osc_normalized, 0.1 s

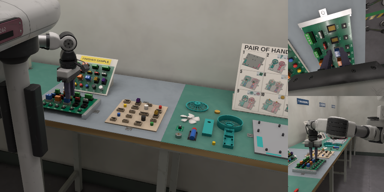R 664 6 869, 0 1 -100, -100 4 0, 25. Camera -449 -550 1427, 89 19 -41, 23 -97 5

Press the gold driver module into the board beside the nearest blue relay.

[0.011, -0.130, 0.012, 0.000, 0.000, 0.000, 0.55]
